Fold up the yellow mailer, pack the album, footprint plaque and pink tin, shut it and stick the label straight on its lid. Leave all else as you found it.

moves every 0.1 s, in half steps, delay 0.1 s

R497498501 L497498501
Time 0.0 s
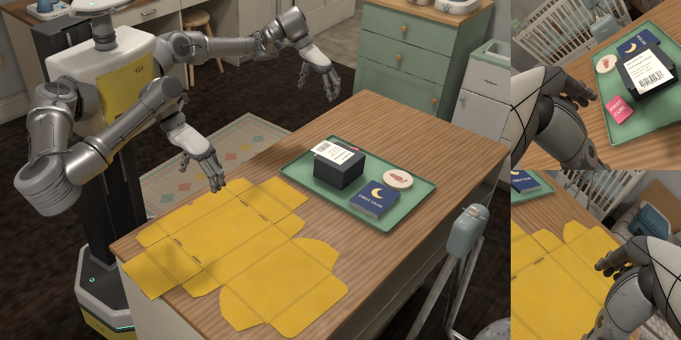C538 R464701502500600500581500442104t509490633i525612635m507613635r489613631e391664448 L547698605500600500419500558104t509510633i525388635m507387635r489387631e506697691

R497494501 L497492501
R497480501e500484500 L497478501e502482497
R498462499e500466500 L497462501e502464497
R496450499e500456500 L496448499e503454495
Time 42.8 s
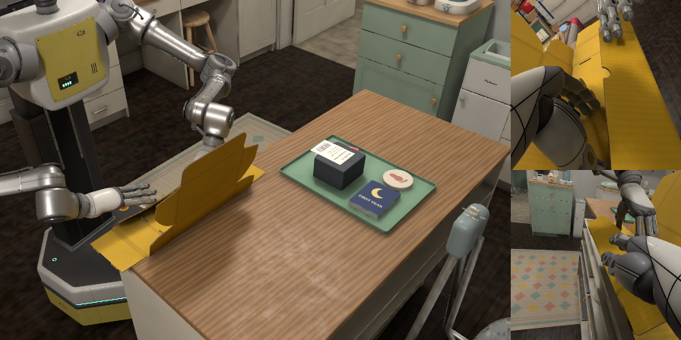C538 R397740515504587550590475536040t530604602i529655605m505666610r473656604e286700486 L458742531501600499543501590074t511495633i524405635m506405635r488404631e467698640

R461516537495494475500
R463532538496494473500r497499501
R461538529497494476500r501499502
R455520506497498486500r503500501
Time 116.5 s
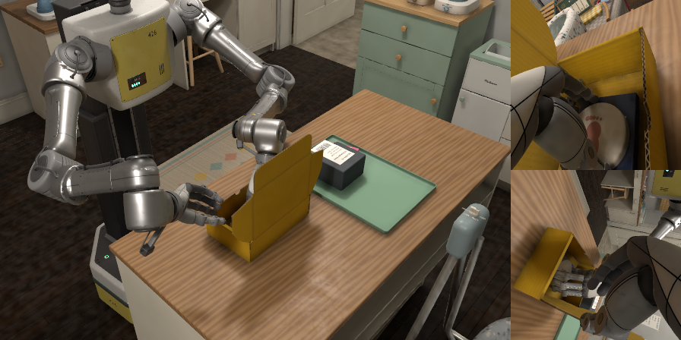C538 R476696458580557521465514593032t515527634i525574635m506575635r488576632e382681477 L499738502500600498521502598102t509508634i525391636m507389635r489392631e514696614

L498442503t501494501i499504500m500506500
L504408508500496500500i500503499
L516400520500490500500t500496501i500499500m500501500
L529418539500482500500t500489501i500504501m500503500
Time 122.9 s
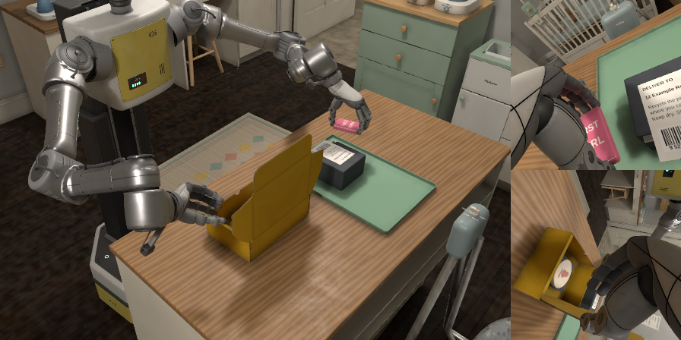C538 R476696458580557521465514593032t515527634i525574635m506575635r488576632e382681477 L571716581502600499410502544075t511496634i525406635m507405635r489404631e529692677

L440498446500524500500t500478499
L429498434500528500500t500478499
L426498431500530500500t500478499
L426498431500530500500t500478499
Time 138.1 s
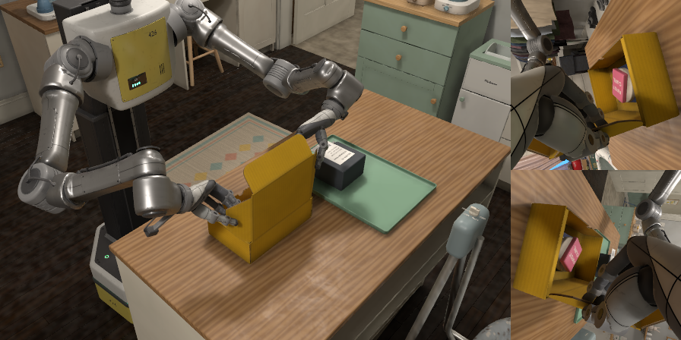C538 R485705466579560492504508600000t516536633i524551634m506553635r489554632e372693480 L537705517506560420600491501000t517460634i524445634m507443635r489443631e520697626

R502500523504526501500t500515495 L476498501501470506500t500485495
R502500526504528501500t500515495 L474500499501472506500t500485495m499503499
R503502528504530501500t500514496 L472500498501472506500t500485495
R503502528506530502500t500514496 L472502498501470506500t499486495
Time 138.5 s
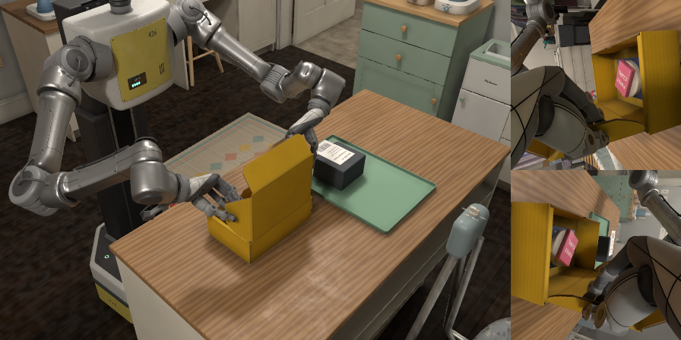C538 R485705470576561477525506597000t516537633i524551634m506552635r489553631e365696481 L533705517521562424597494523000t517459634i524445634m506444635r489444631e518705631

R506504528506530502500t500514496r500499500 L473502497501470506500t499486495
R507504526504530501500t500514496i499495498 L474504495499470504500t499486495
R509506526506528499500t500514496 L476504493498470506500t499486495
R513506528506528499500t499513496 L472506491498472506500t499486495
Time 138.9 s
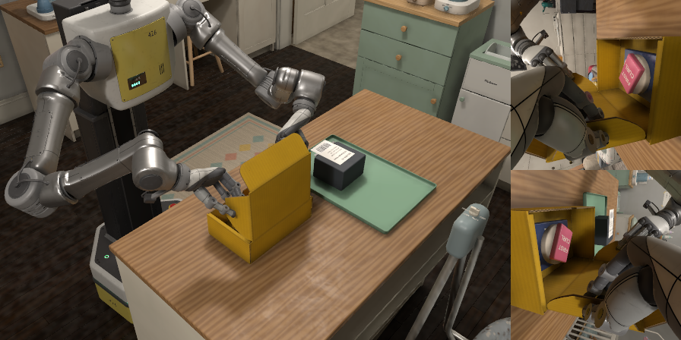C538 R486706475567563462548502588000t516537633i524552634m506552635r489553631e361701484 L528706516537563432588498547000t517459634i524444635m506444635r489445630e513713632

R512510529503524495500t499513496 L471508493496478502500t499486495i499508497
R504516527497512486500t499513496i499493497r500498499 L472514498489490498500t499487495
R496522524492502480500t499513496r500498499 L474520507482498495500t498487495i498509496
R488524521489500476500t499512496 L479524513476500493500t498487495m500501499
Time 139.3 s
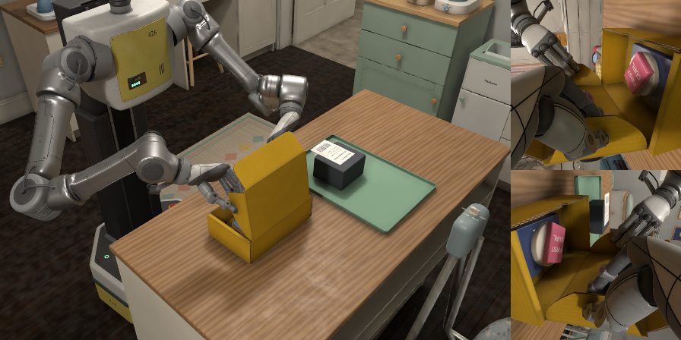C538 R487707479567559455557498582000t516537633i524552635m506551634r489551631e361707487 L524707515544560433583501555000t517459633i525443635m506445634r489446630e508719633

R488526518490500472500t499512496 L481528514474500492500t498486496
R487530516488500471500t499513496m500497498 L483530515475500491500t498487496i499510496
R486532514487502472500t499513496 L484532516475500491500t498487495
R483536511489502473500t499513496 L488538518474500492500t498487495
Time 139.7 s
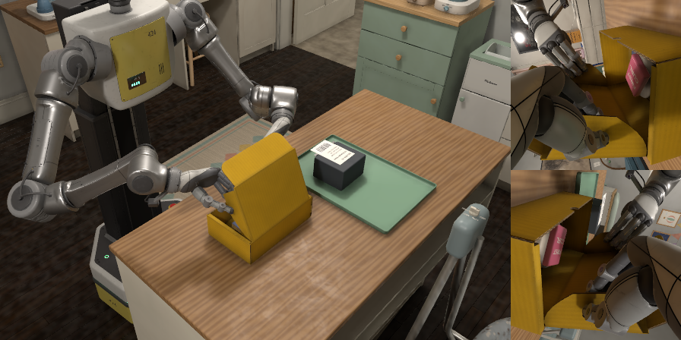C538 R484712482577540451556493582000t516537633i525552635m507551634r489551631e352718496 L520711518548543423583507555000t517459634i524443635m506445634r489446630e499730641

R482540509489502473500t499512496 L491542518474498492500t498487495
R483544508488502471500t499512496r500498499 L493544517475498491500t498487496e451540544
R487536506491504477500t499512496r500497498 L496538514481498492500t497487495r500502499
Rt499513496i498494497r500496498 L500522507t497487495i498508496
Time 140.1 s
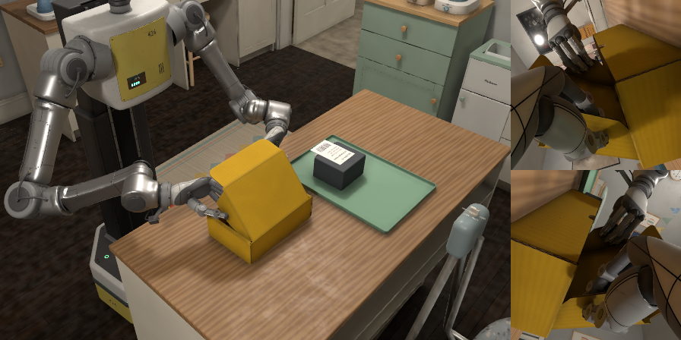C538 R480719484582518446556488582000t516536633i524551634m507552634r489554632e342728509 L518719522551523417583512555000t517459633i525445635m506443634r489443631e488740652

R500506500t499513496i498496498 Lt497487496i498507497r500504498
R501502498500500500500t499514496i499496498 L503506499500500500500t497487495r500505498
Rt499514496 Lt497487495
Rt499514496 Lt497487495
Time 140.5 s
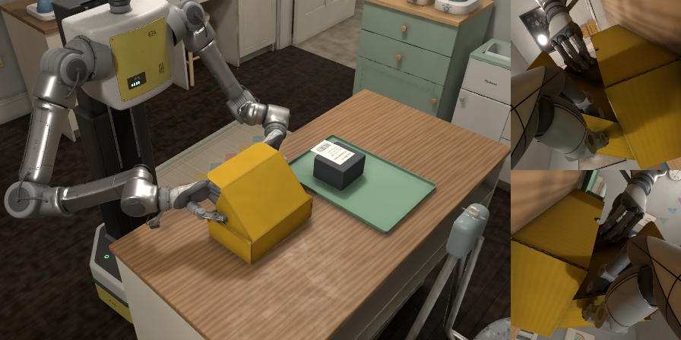C538 R480720484582517446556488582000t516536634i524551634m507552634r488554632e341729509 L518719522552522417583512555000t517459633i524445634m506443635r489442631e487741653

Rt499514495 Lt497487496
Rt499514495 Lt498493498i500503499m500501500r500503499
Rt499514495 Lt500499500i501500500m500501500r500501500
Rt499513496 Lt500501500i500499500m500499500r500499500
Rt499513496
Rt499514496 Lt500500499i499499500m500498500r500499500
Rt499514496r501494497 Lt500500499i500498500r500499500
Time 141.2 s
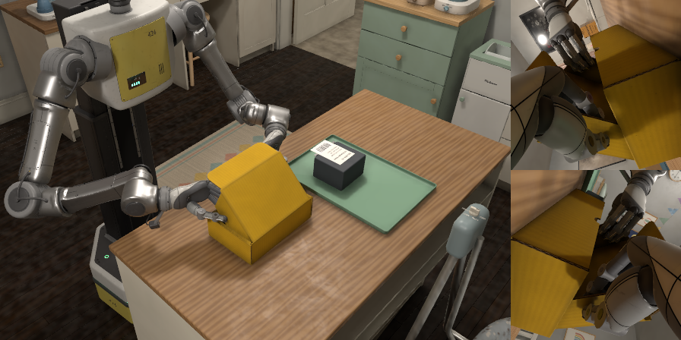C538 R480720484582517446556488582000t516536633i524550634m507552634r488554632e341729509 L518720522552522417583512555002t517462634i524444635m506442635r489441632e487741653

Rt499514495 Lt499504500i500494500m500495500r500495500
Rt499514495 L499498502t498510500i500488500m500489500r500491499
Rt498514495r500495498 Lt498513501i501486501m500487501r500488500
Rt498513496m499496498 Lt498512501i501486501m500487501r500487500
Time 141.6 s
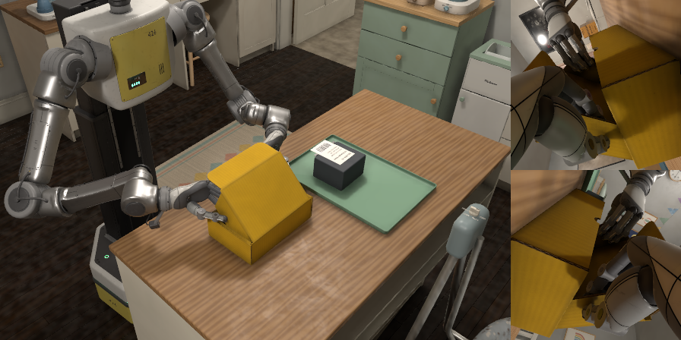C538 R480720484582517446556488582000t516536633i524550634m507552634r489554631e341729509 L519720522552522417583512555013t516466634i524438634m506436635r489436631e487741653

Rt498513496 Li501490500m500491500r500490500
Rt498513496r500495497 Lt500503500i500494500
Rt498514496 Lt500500499
Rt498514496i499497499 Lt500499500
